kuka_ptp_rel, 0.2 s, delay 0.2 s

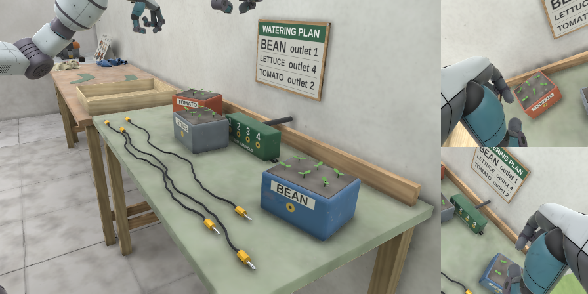R joints 38 111 18 116 102 -72 33, 579 -435 1293, 1 0 -100, 100 0 1, 16, tips 24 33 133, 26 83 135, 8 54 93. L joints 104 33 -37 94 48 -105 34, 839 211 1210, 1 0 -100, -100 0 -1, 18, tips 24 -31 133, 26 -83 135, 8 -54 93. Torso joints 409. Base. Camera 47 -869 1306, 68 61 -40, 67 -74 0

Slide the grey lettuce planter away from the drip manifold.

R: PTP_REL {A1 0.08, A2 0.14, A3 0.20, A4 -0.30, A5 0.41, A6 -0.16, A7 -0.20}
R: GRIP(15.8)
L: PTP_REL {A1 -0.03, A2 -0.49, A3 0.81, A4 -0.09, A5 -0.60, A6 -0.54, A7 -0.51}
L: GRIP(15.9)
L: SET_thumb({thumb_x 0.0, thumb_y 1.3, thumb_z 0.6})
L: SET_index({index_x 0.0, index_y -1.9, index_z 0.1})
L: SET_middle({middle_x 0.0, middle_y 0.0, middle_z 1.4})
SET_torso({t1 -2.3})
